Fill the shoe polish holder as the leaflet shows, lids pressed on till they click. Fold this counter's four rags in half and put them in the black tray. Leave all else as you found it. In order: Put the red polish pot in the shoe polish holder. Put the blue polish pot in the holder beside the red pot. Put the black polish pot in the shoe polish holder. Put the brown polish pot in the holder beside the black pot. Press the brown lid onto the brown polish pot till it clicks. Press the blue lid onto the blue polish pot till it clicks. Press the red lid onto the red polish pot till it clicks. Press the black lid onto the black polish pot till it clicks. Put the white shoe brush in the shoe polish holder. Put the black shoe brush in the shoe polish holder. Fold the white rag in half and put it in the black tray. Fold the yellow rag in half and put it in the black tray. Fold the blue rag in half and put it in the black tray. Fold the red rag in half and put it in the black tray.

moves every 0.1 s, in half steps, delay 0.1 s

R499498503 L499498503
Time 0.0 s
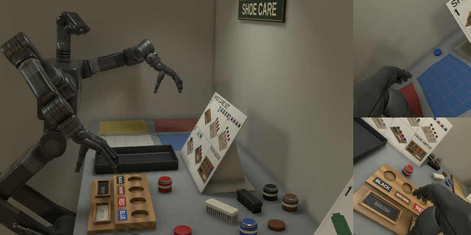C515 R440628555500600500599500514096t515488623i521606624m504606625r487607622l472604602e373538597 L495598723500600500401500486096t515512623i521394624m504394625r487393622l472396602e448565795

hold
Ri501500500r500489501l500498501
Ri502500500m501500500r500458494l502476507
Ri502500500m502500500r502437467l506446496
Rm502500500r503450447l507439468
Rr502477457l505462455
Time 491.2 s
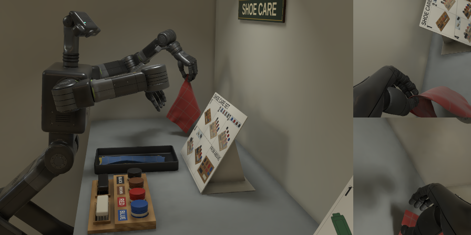C515 R483620729546589497499504600046t515517624i521578625m504578625r487578622l472580610e484567631 L519586733513598516419502558000t515460624i521445625m504445625r487450622l473448609e444577787

R514494493495506496500 L511498494500480500500
R515494494495506496500 L511498494502480499500
R515494494498506496500 L512498496500480500500
R516494492498506496500 L512498496500480500500e509488491
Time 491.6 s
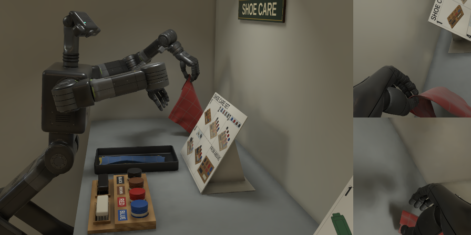C515 R487619728548587492503508600046t515517624i521578625m504578625r487578622l472580610e483566632 L521586733512598517412502547000t515460624i521445625m504445625r487450622l473448609e446576785

R516494492496506497500e501506502 L512498496500480500500
R516494492495506496500e503518505 L511498494502480499500
R515494494495504496500e503520505 L509498495502480499500
R514494493495504496500 L512500496500480500500
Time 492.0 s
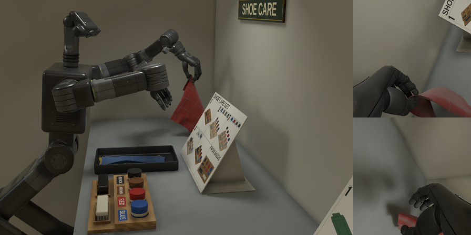C515 R490618726550586488507510599046t515517624i521577625m504578625r487578622l472580610e484567632 L524586733509598519406502534000t515460624i521445625m504445625r487450622l473448609e448574783

R515492494496506497500 L512496496500480500500
R514494493496506497500 L511498494500480500500
R514496493496506497500 L509498495502482499500
R511496494498504496500 L507500496500486500500
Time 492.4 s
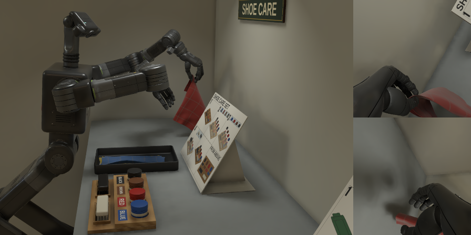C515 R493617725551585484511512599046t515517624i521577625m504578625r487578622l472580610e484568633 L526586732506598520402502521000t515460624i521445625m504445625r487450622l473448609e451572780

R505496497 L505498497500490500500
R501496497499502498500
hold
hold
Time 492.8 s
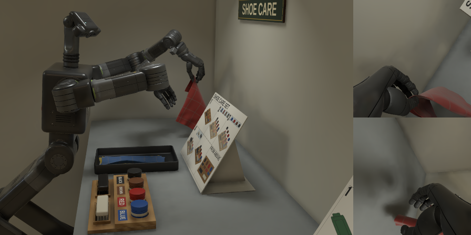C515 R495617725551584482513513598046t515517624i521577625m504578625r487578622l472580610e483567633 L527586732505598520401502516000t515460624i521445625m504445625r487450622l473448609e452572779

hold
hold
hold
hold
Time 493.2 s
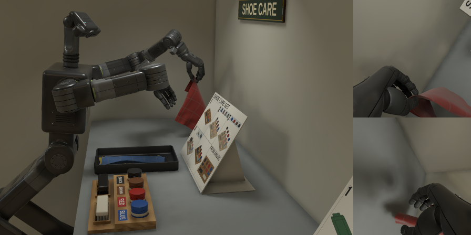C515 R495617725552584482513513598046t515517624i521577625m504578625r487578622l472580610e483567633 L527586732505598520401502516000t515460624i521445625m504445625r487450622l473448609e452572779

hold
hold
hold
hold
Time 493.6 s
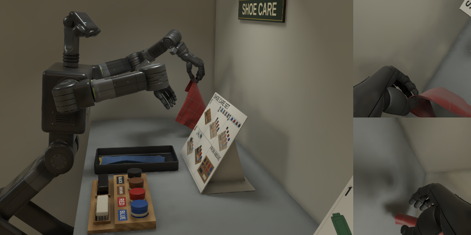C515 R495617725552584482513513598046t515517624i521577625m504578625r487578622l472580610e483567633 L527586732505598520401502516000t515460624i521445625m504445625r487450622l473448609e452572779

hold
hold
hold
hold
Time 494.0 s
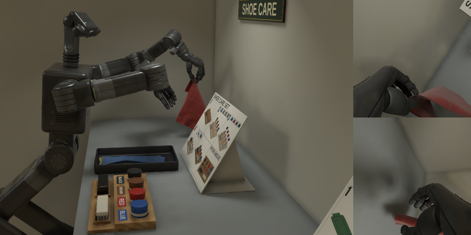C515 R495617725552584482513513598046t515517624i521577625m504578625r487578622l472580610e483567633 L527586732505598520401502516000t515460624i521445625m504445625r487450622l473448609e452572779

hold
hold
hold
hold
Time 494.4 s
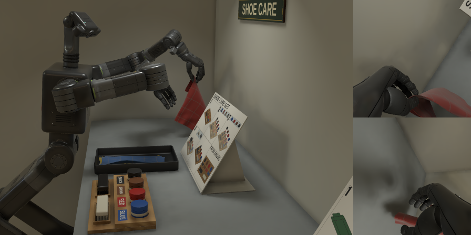C515 R495617725552584482513513598046t515517624i521577625m504578625r487578622l472580610e483567633 L527586732505598520401502516000t515460624i521445625m504445625r487450622l473448609e452572779

hold
hold
hold
hold
hold
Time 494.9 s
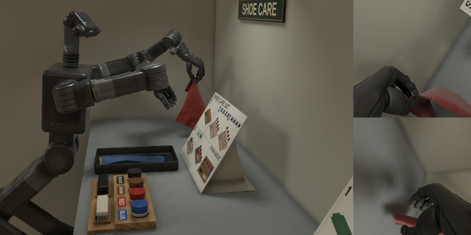C515 R495617725552584482513513598046t515517624i521577625m504578625r487578622l472580610e483567633 L527586732505598520401502516000t515460624i521445625m504445625r487450622l473448609e452572779

hold
R501498497502498499500
R503500496501494497500
R508504494503490496500
R510506493503486494500
R513506491503484494500
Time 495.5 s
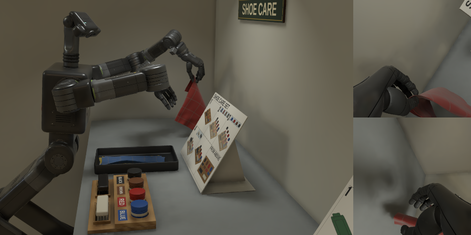C515 R496618725554583485509512599046t515517624i521577625m504578625r487578622l472580610e484568632 L527586732505598520401502516000t515460624i521445625m504445625r487450622l473448609e452572779

R512506492504484491500
R516506492504484491500
R514508493504484491500
R516506492505482493500
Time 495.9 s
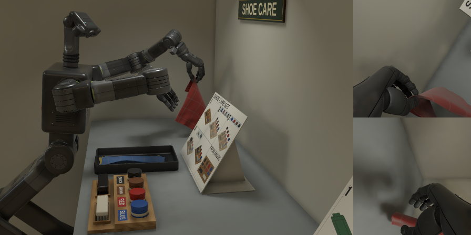C515 R499619724560580493499509600046t515517624i521577625m504578625r487578622l472580610e485570627 L527586732505598520401502516000t515460624i521445625m504445625r487450622l473448609e452572779

R513506491505482493500
R515506490505484493500
R513510491503484492500t500503500i500498500m500498500r500497500l500499500
R515512494502488495500t500504500m500499500l500497500
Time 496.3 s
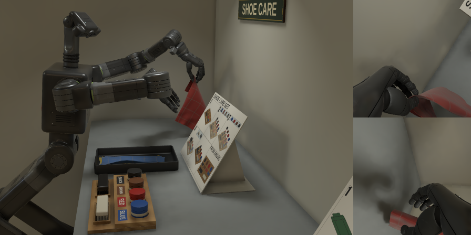C515 R503621723564577503488507599046t515517624i521577625m504578625r487578622l472580610e486573621 L527586732505598520401502516000t515460624i521445625m504445625r487450622l473448609e452572779

R517514498503492496500t501513498i500494499m500497499
R520516499t500501500i500499500m500500501
R520520499t500508499i500495500m500497500
R518520500t499494501i500501501m500499501
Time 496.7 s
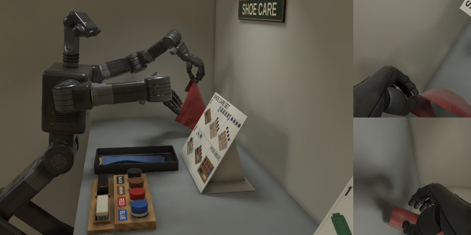C515 R506624723565576507483506598036t515524624i521574625m504576625r488576622l472577610e487576619 L527586732505598520401502516000t515460624i521445625m504445625r487450622l473448609e452572779

R515518499m500499500
R511512499
R506508499
R504504498
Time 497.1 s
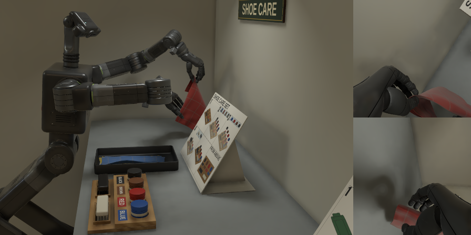C515 R510628723565576507483506598039t515520624i521574626m504574625r488576622l472577610e487578619 L527586732505598520401502516000t515460624i521445625m504445625r487450622l473448609e452572779

R499500498
Re499492503
hold
hold
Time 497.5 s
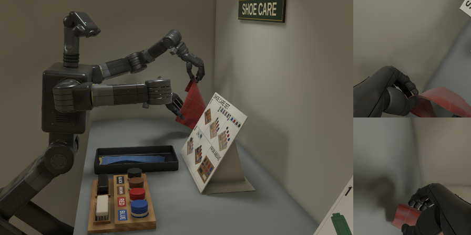C515 R510628723565576507483506598040t515519624i521574626m504574625r488576622l472577610e487578619 L527586732505598520401502516000t515460624i521445625m504445625r487450622l473448609e452572779

hold
hold
R499500498t500503500i500497500m500498500r500497500
R502500499t501505499i500497499r500493500l500494500
Rt502517497i500491498m500495499
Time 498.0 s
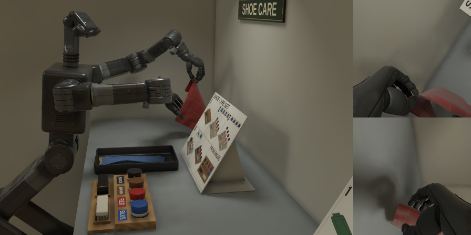C515 R510629723565576507483506598037t515521624i521573626m504573625r488574622l472577610e487578619 L527586732505598520401502516000t515460624i521445625m504445625r487450622l473448609e452572779

Rt500504500i500496500m500496500l500498499
Rt500508498i500495499m500497499l500498500
Rt499495501i500502501m500499500
Rt500501500i500499500m500499500r500496500l500494500
